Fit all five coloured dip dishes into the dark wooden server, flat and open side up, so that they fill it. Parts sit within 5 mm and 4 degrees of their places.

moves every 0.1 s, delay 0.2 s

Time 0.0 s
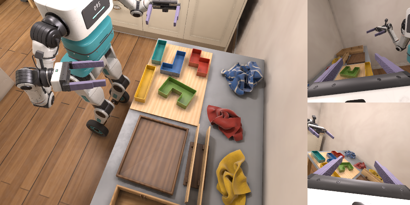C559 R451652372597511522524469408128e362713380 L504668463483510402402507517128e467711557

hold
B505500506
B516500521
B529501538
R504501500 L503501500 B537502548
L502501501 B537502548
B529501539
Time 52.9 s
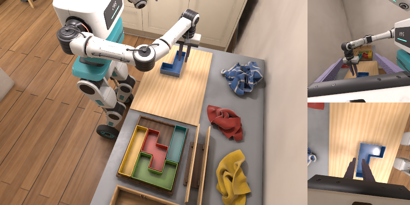C559 R537715447500600500404500527024e487652391 L516653492500510401400507500128e470705570

hold
R501500499
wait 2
R500501500
R500507500
R500514500
R501520500
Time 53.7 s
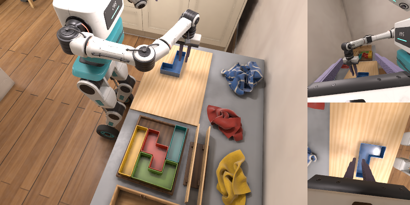C559 R537715447500600500404500527024e487652391 L516653492500510401400507500128e470705570

R500523500
R500521500
R500516500
R500509500
R500505500
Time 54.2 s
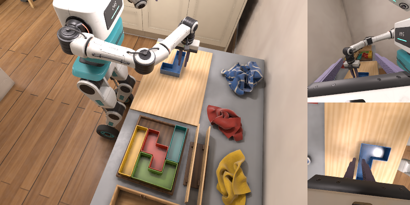C559 R537725447500600500404500527024e487657391 L516653492500510401400507500128e470705570

hold
hold
R500500500500500500476
hold
hold
hold
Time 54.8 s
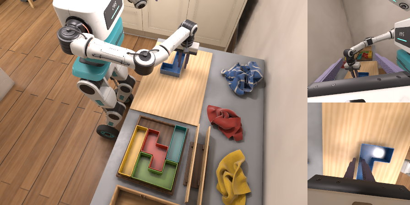C559 R537728447500600500404500527024e487659391 L516653492500510401400507500128e470705570

hold
hold
hold
hold
R500490500
R499479499500499500500
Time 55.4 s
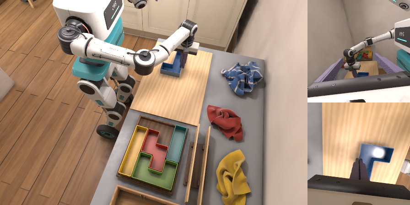C559 R537728447500600500404500527003e487659391 L516653492500510401400507500128e470705570

R498467493500496500500
R497462485500492500500
R494468476500487501500
R492478469500483501500
R491485466500482501500
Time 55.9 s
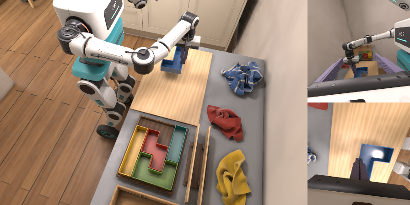C559 R536714442501600500402501518003e486653387 L516653492500510401400507500128e470705570

R491489466500482501500
R490491466500481501500
R490492466500481500500
R489494466500482500500
R489496466500482501500
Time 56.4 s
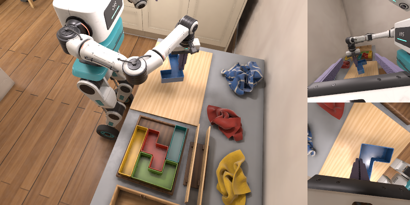C559 R531707424500600500401500483003e480649372 L516653492500510401400507500128e470705570

R488497466500482501500
R488497466500482501500
R488497466500482501500
R487498466499482501500
R486500465499482500500
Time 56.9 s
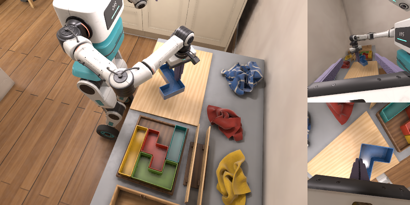C559 R525705405500600501413501450003e470649357 L516653492500510401400507500128e470705570

R486500465500482500500
R486500465500482501500
R486501465499481501500
R485503464499481500500
R483504463500482500500
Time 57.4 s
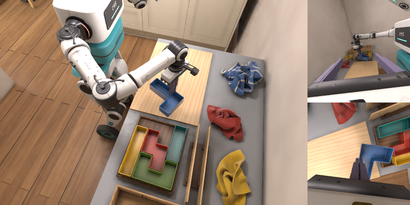C559 R518705386500600500436501423003e457649346 L516653492500510401400507500128e470705570

R482507463500482501500
R483509463499483501500
R484511466499486501500
R485513472499490501500
R490514482
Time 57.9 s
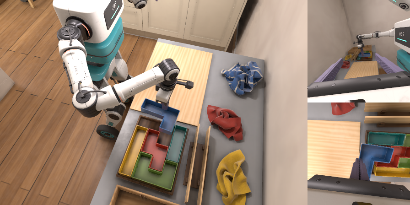C559 R510709365500600500465500406003e442650338 L516653492500510401400507500128e470705570

R496512491
R498508496500500500500
R500505499
R500502500
R500501500499500500500
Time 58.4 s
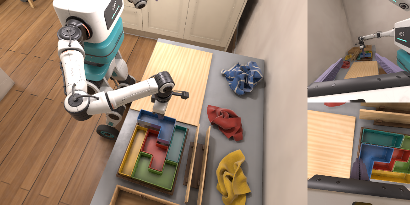C559 R506716358500600501471500404003e435652335 L516653492500510401400507500128e470705570

hold
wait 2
R500500501
R499503501
R499505501
R500505500
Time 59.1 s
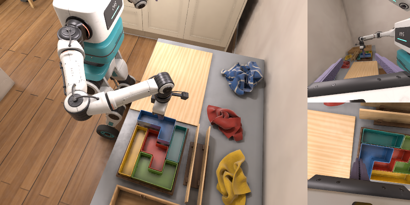C559 R506716358500600500471500404003e434653335 L516653492500510401400507500128e470705570

R500504500
R500504500
R500505499
R500505499
R500505499
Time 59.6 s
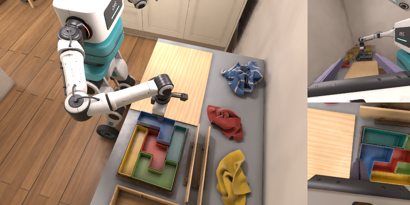C559 R506720359500600500471500404003e434653335 L516653492500510401400507500128e470705570

R500504499
R499504499
R499505499
R500505500
R500505500
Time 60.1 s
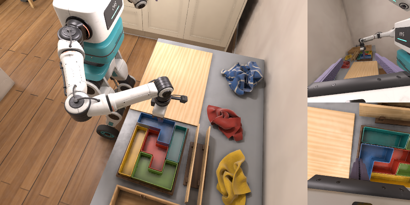C559 R506723358500600500471500404003e434654335 L516653492500510401400507500128e470705570

R500505500
R500505500e498498499
R500505500
R500504500500500500500
R500504500
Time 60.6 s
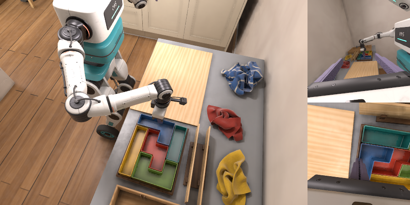C559 R506726358500600500471500404003e434655335 L516653492500510401400507500128e471705570

R499503500
R499502500
hold
hold
hold
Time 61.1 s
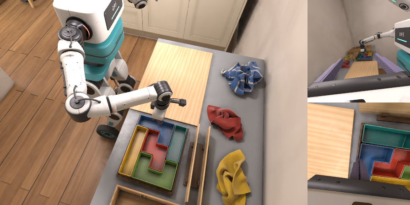C559 R505728358500600500471500404003e434655335 L516653492500510401400507500128e471705570

R500500500500500500522
hold
hold
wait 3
R500497500
R500490500
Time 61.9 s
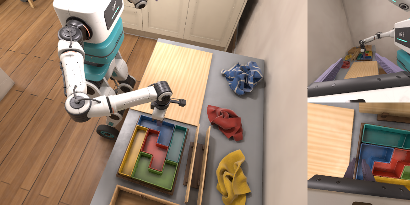C559 R505728358500600500471500404025e434655335 L516653492500510401400507500128e471705570

R499481500
R496472502
R492466505500500500536
R487463507
R484465508
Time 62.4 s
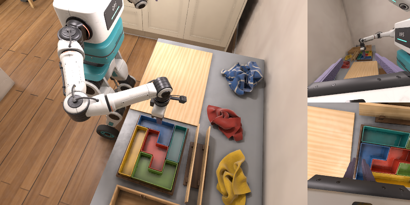C559 R505721358500600500471501404025e433653335 L516653492500510401400507500128e471705570

R486471508
R490478506
R493484504
R495490503
hold
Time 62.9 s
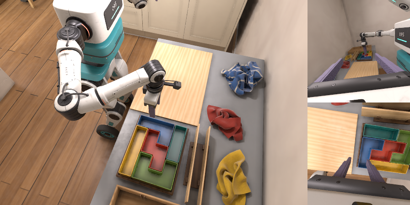C559 R498704362501600500471501404061e429649334 L516653492500510401400507500128e471705570

hold
hold
hold
hold
hold
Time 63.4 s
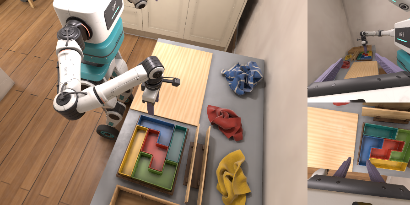C559 R497701363501600500471501404061e428648334 L516653492500510401400507500128e471705570

hold
hold
hold
hold
hold
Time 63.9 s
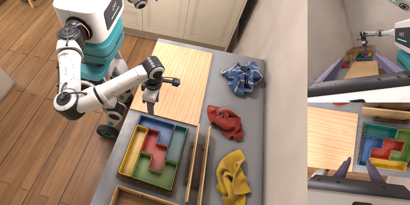C559 R497701363500600500471501404061e429648334 L516653492500510401400507500128e471705570

hold
hold
hold
hold
hold
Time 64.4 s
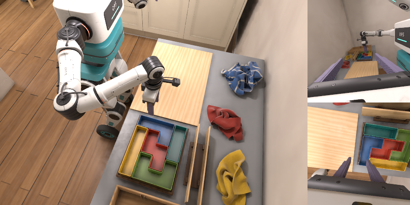C559 R497701363500600500471501404061e429648334 L516653492500510401400507500128e471705570

done
